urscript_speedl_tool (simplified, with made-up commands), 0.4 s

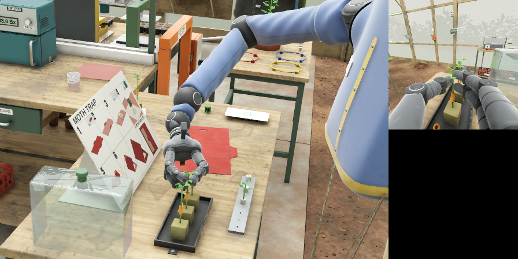R 31 746 1289, 13 17 -98, -99 6 -12, 0, tips 0 -13 176, 15 9 178, -15 11 178. Base. Camera 879, 3 42 91, 100 -7 0

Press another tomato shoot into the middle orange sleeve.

speedl(in_tool([-0.010, 0.001, 0.001, 0.00, 0.00, 0.00]), a=5)
rq_move(255)
set_thumb([0.000, 0.000, 0.000])
set_index([0.000, 0.000, 0.000])
set_middle([0.000, 0.000, 0.000])
set_base([0.000, 0.000, 0.000])
